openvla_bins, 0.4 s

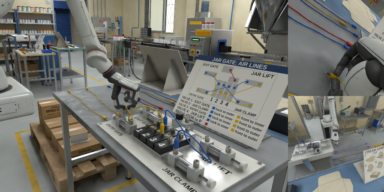R -82 67 1079, 0 97 24, 94 -8 32, 0, tips 24 51 154, 26 78 157, 9 63 89, -14 60 80, -31 59 72. Base. Camera 390, 2 -96 -29

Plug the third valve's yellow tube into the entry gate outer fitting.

127 134 128 128 128 128 1 128 128 128 128 128 128 128 128 128 128 128 128 128 128 128 128 128 128
